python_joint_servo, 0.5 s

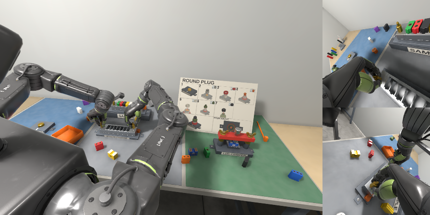R joints 82 3 -79 45 114 -88 -84, 518 39 959, 0 0 -100, -58 82 0, 4, tips 15 38 124, 24 61 126, 6 51 124, -10 43 56, -22 42 51. L joints 102 31 -114 105 75 -102 148, 470 208 946, 1 0 -100, -26 -96 -1, 7, tips 15 -37 124, 24 -57 125, 6 -60 125, -10 -43 56, -22 -42 50. Torso joints 432. Base. Camera -27 -326 1463, 79 31 -52, 37 -93 2
right.servo_j([1.434, 0.056, -1.383, 0.794, 1.987, -1.531, -1.466])
right.gripper.move(0.004)
right.move_thumb(0.015, 0.038, 0.124)
right.move_index(0.024, 0.061, 0.126)
right.move_middle(0.006, 0.051, 0.124)
right.move_ring(-0.010, 0.043, 0.056)
right.move_little(-0.022, 0.042, 0.051)
left.servo_j([1.773, 0.534, -1.990, 1.840, 1.306, -1.774, 2.588])
left.gripper.move(0.007)
left.move_thumb(0.015, -0.037, 0.124)
left.move_index(0.024, -0.057, 0.125)
left.move_middle(0.006, -0.060, 0.125)
left.move_ring(-0.010, -0.043, 0.056)
left.move_little(-0.022, -0.042, 0.050)
torso.move(0.432)
base.move(0.000, 0.000, 0.000)

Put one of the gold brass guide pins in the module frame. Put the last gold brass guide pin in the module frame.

right.servo_j([1.416, 0.044, -1.385, 0.771, 1.976, -1.522, -1.486])
right.gripper.move(0.000)
right.move_thumb(0.019, 0.051, 0.120)
right.move_index(0.022, 0.047, 0.121)
right.move_middle(0.007, 0.052, 0.125)
right.move_ring(-0.010, 0.044, 0.055)
right.move_little(-0.021, 0.042, 0.051)
left.servo_j([1.771, 0.532, -1.991, 1.837, 1.304, -1.770, 2.587])
left.gripper.move(0.000)
left.move_thumb(0.016, -0.050, 0.119)
left.move_index(0.023, -0.052, 0.123)
left.move_middle(0.006, -0.053, 0.122)
left.move_ring(-0.010, -0.044, 0.056)
left.move_little(-0.021, -0.041, 0.051)
